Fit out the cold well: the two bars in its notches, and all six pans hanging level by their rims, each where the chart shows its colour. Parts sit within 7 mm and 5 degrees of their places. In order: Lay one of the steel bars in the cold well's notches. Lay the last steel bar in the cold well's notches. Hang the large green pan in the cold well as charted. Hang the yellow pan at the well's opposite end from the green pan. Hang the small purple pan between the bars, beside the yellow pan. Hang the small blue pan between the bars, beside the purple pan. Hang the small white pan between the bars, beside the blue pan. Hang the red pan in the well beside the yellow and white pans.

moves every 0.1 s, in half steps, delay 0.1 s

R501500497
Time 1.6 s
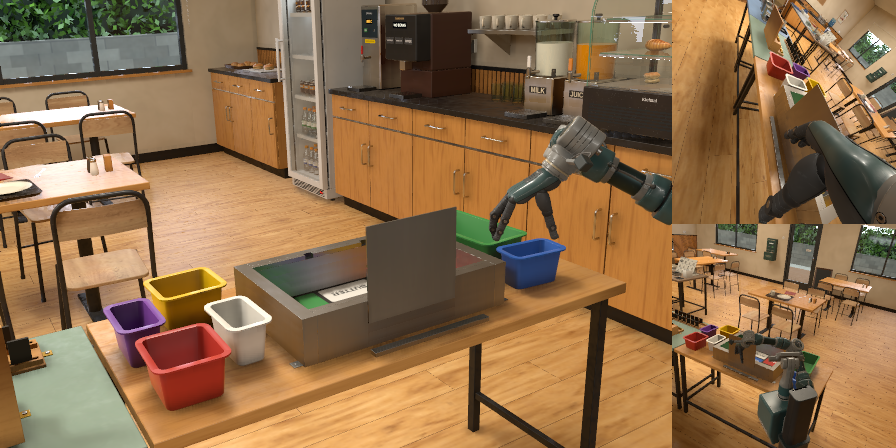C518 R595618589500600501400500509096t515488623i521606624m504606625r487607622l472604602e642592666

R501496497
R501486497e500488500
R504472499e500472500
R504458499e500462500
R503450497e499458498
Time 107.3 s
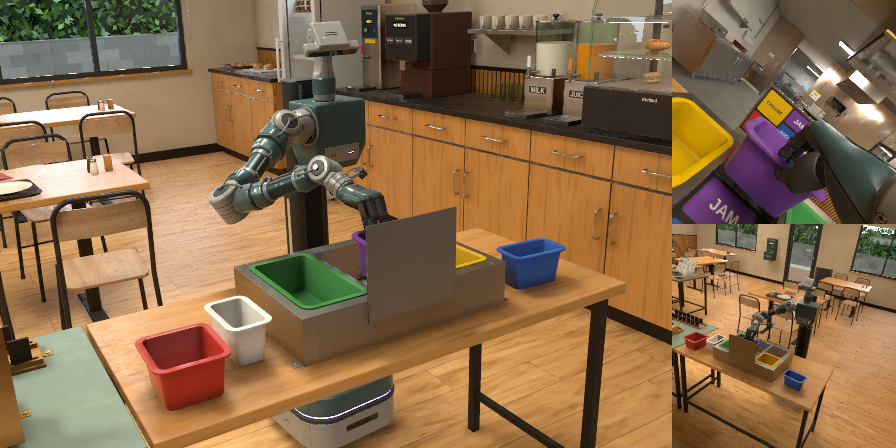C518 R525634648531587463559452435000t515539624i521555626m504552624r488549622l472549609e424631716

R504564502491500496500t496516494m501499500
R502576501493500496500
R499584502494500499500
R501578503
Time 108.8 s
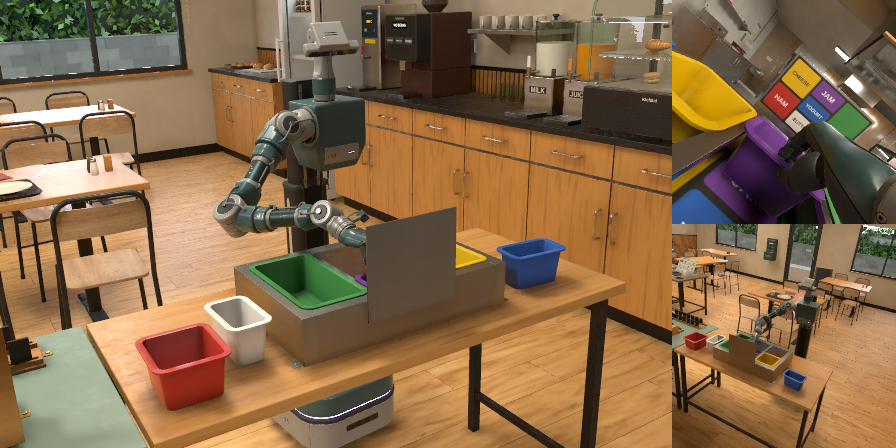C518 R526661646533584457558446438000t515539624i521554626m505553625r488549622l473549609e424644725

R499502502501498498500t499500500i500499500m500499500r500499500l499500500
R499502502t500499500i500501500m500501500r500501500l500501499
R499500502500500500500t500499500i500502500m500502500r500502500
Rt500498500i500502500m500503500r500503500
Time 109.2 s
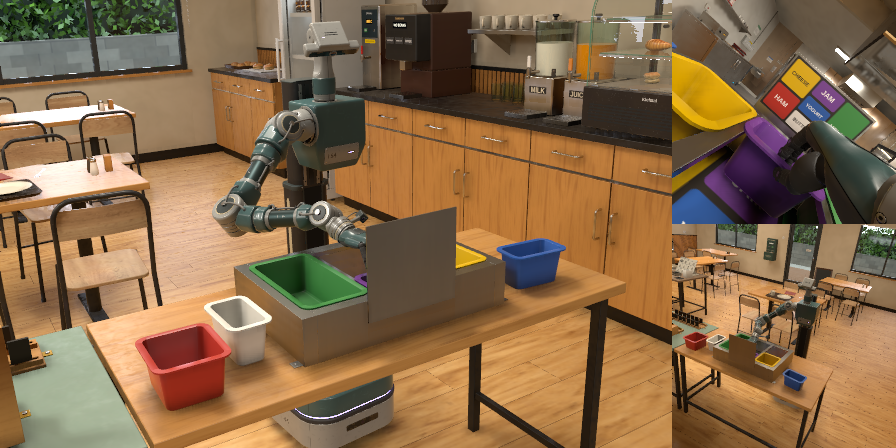C518 R526661646534584458558446439003t516537624i521556627m505553625r488550622l472550609e424643724

Rt500497500i500503500m500504500r500503500l500502500
R499498506t499491500i500511499m500510500r500512500l499514501
R498494508t500488500i500512499m500512500r500519501l499517501
R496488509t500492500i500509499m500510500r500515500l500513501
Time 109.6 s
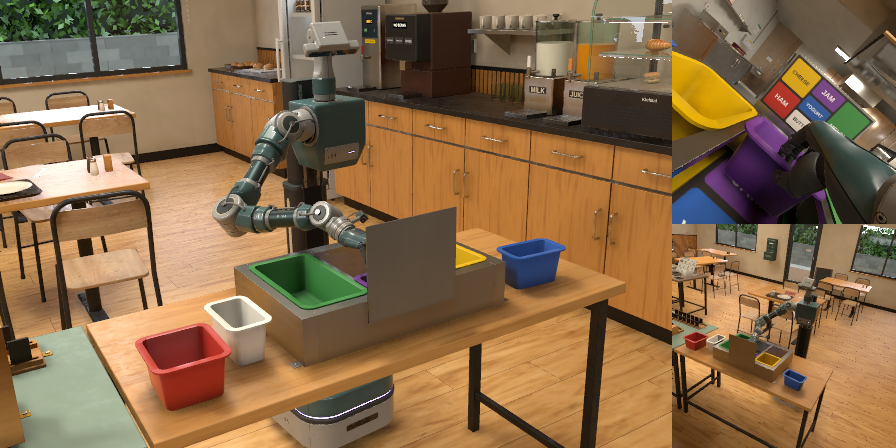C518 R525661647534584458558446439015t515532624i521562626m505560625r488557622l472557609e424644725

R495486511r500508499l501509500
Rl501505500
hold
R501498503
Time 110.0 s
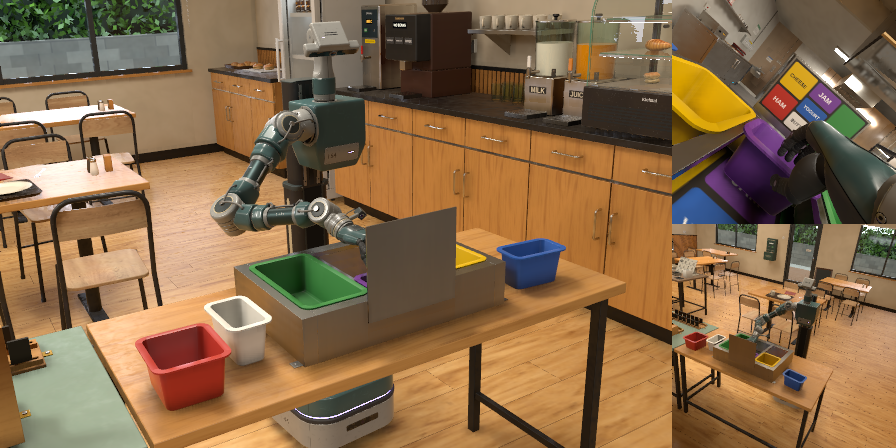C518 R525659648534584458558446439028t515526624i521569625m505568625r488569621l473570609e422643725

Rm499501500
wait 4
R499498502
hold
hold
hold
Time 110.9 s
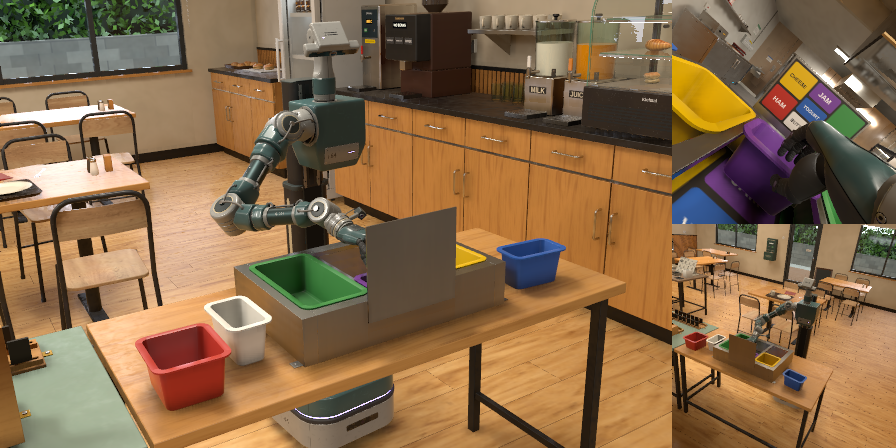C518 R524659648534584458558446439028t515525624i521569625m504569625r488569621l473571609e422643725

R501480503
R501462503
R501448503
R501448503
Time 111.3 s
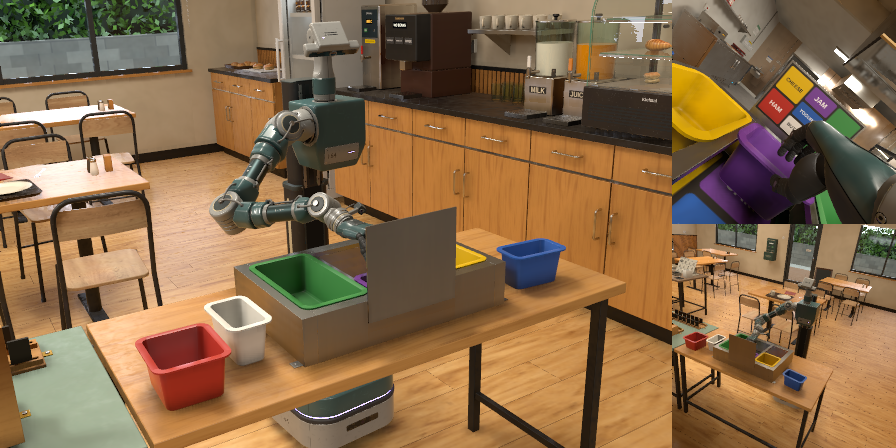C518 R524656647534584458558446439028t515525624i521569625m504569625r488569621l473571609e422641724

R501448503
R501454503
R500470504
hold
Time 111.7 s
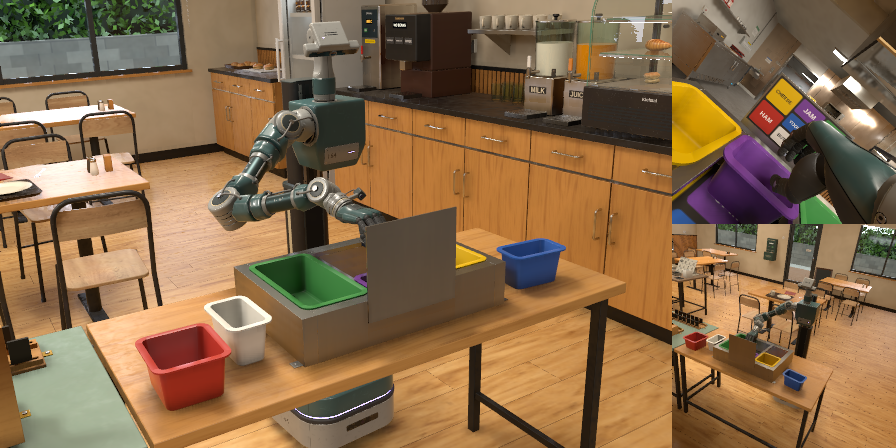C518 R525645647534584458558446439028t515526624i521569625m504569625r488569621l473571609e422637721

R501498503
hold
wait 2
B497503503
B489511513
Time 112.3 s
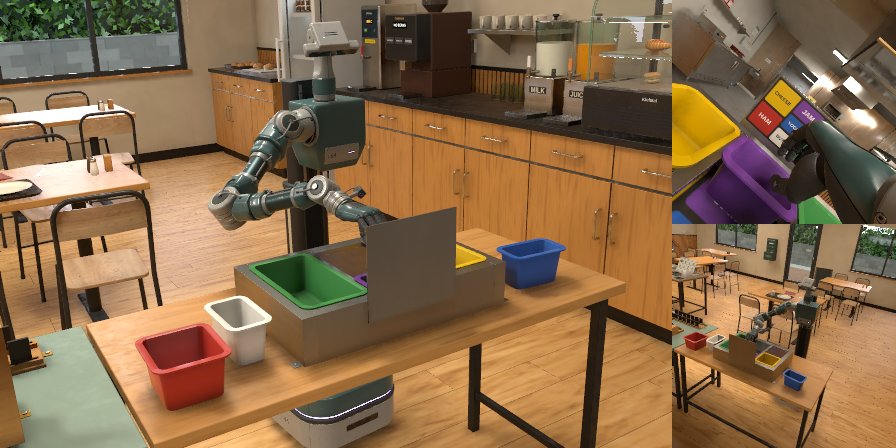C518 R525644648534584458558446439028t515526624i521569625m504569625r488569621l473571609e422637721

B477523526
B466532538
B460537543
B461537542
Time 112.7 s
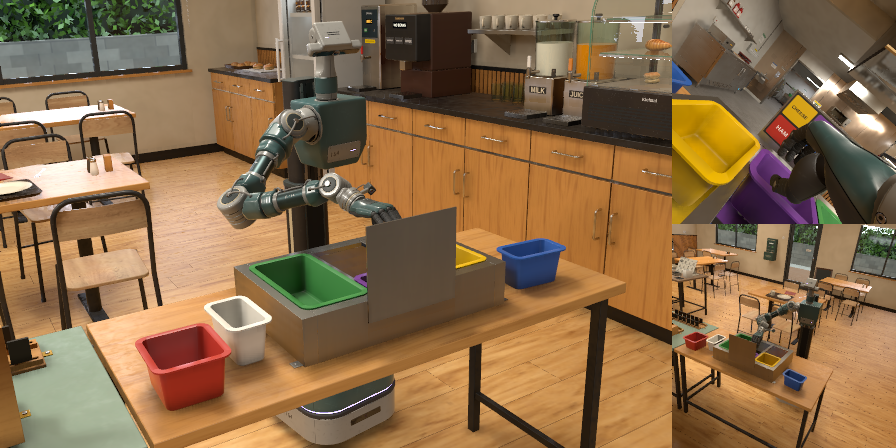C518 R537644661537584460561446442028t515526624i521569625m504569625r488569621l473571609e430637728

B468531535
B479520524
hold
hold
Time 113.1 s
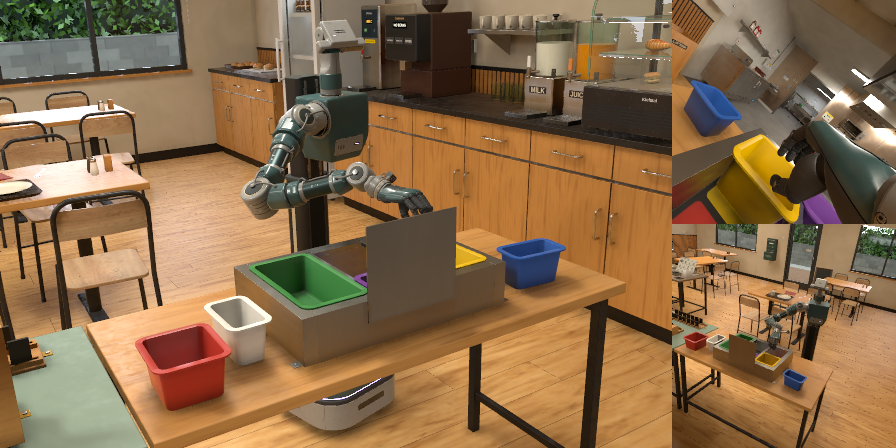C518 R556644687540584464567446449028t515526624i521569625m504569625r488569621l473571609e442637742

hold
hold
hold
hold
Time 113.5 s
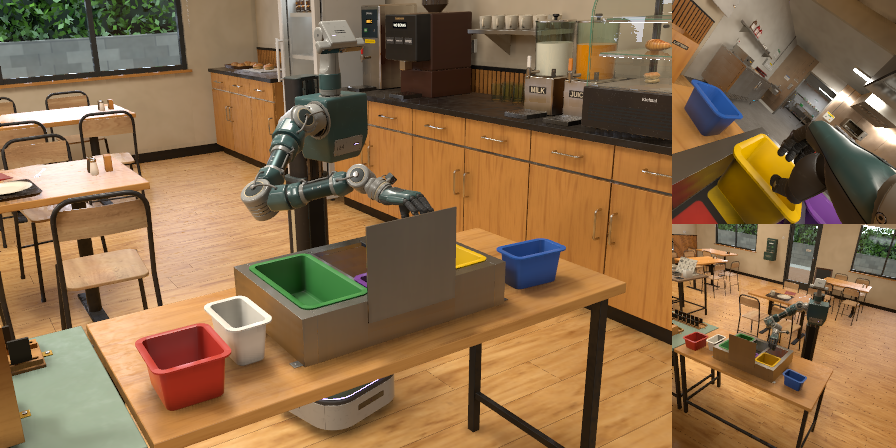C518 R555645685540584464567446449028t515526624i521569625m504569625r488569621l473571609e442637741

hold
hold
hold
hold
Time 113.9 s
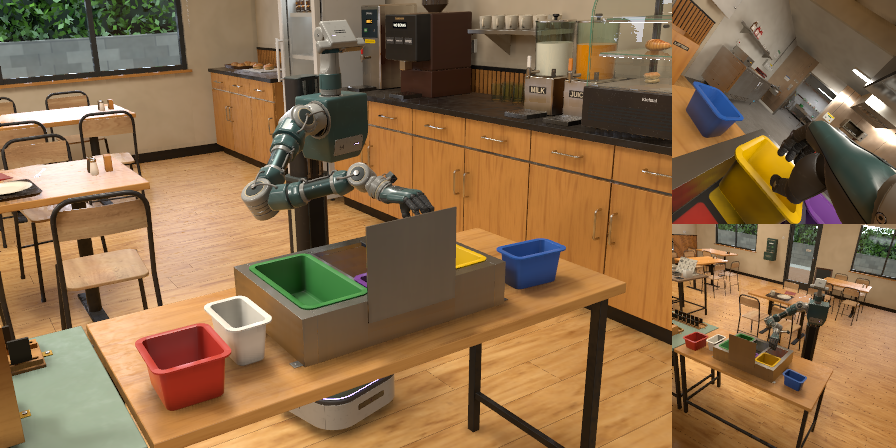C518 R556644686540584464567446449028t515526624i521569625m504569625r488569621l473571609e442637741

R505498504
R526498509502504501500
R552498513502508501500
R579498517503512502500
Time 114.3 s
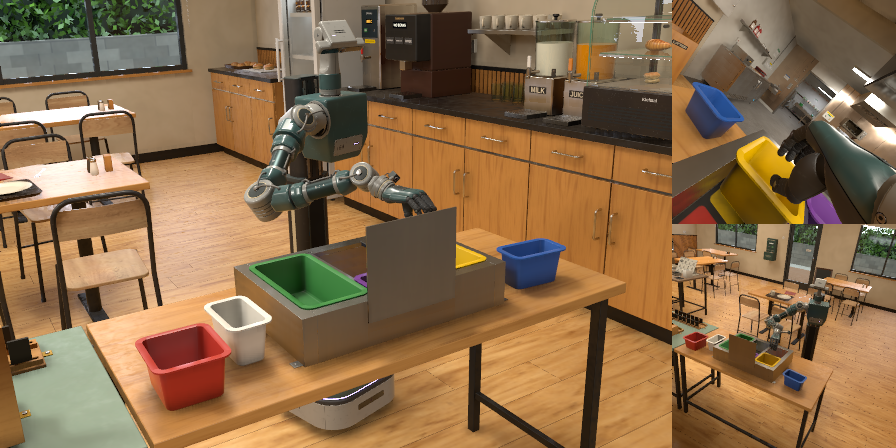C518 R558644687540584464567446448028t515526624i521569625m504569625r488569621l473571609e445638741

R595498519506514502500
R605498521506516502500
R610500522506516502500
R611504523505516504500
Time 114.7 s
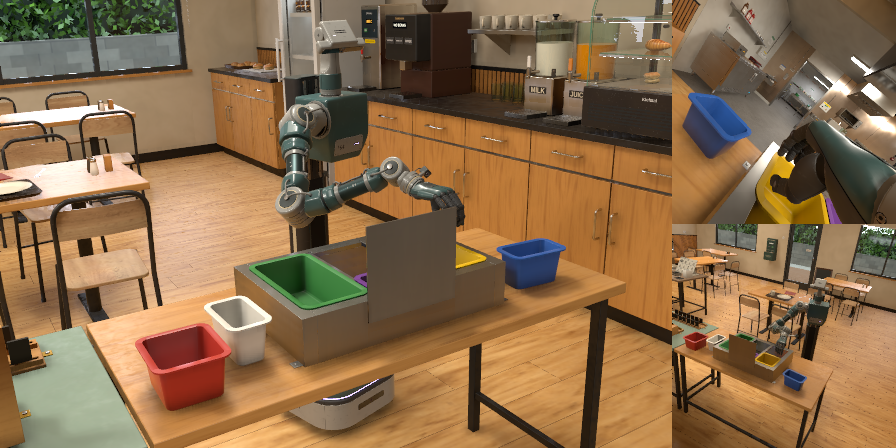C518 R576644690535587464563450440028t515526624i521569625m504569625r488569621l473571609e467644742

R610510525505516504500
R609516524506516502500e619486526
R607524523506516502500
R602528519506516502500
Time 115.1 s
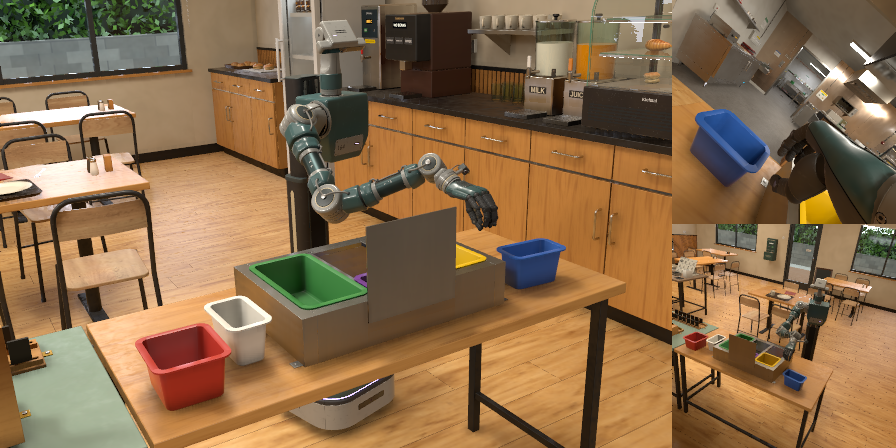C518 R602647696528589465556455430028t515526624i521569625m504569625r488569621l473571609e493644746

R596530520506514502500
R576524515503512502500
R552518513502508501500
R530510507501506498500
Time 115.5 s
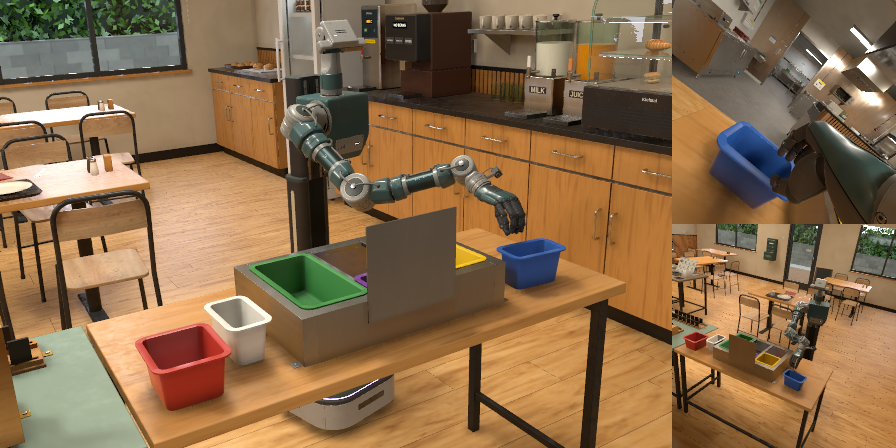C518 R620653699523591466550459424028t515526624i521569625m504569625r488569621l473571609e514638754

R518506506
R508502503500502500500
R505502504
hold
